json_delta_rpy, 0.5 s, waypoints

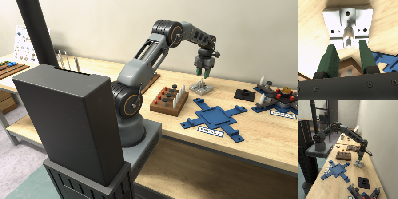R 612 -170 961, -1 1 -100, -34 -94 0, 38. Base. Camera -430 -374 1465, 74 40 -54, 45 -89 -5

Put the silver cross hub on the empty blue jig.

{"arm": {"position": {"x": -1.5, "y": -0.2, "z": -52.7}}, "base": {"forward": 0.1, "left": 0.0, "turn_left": 0.0}}
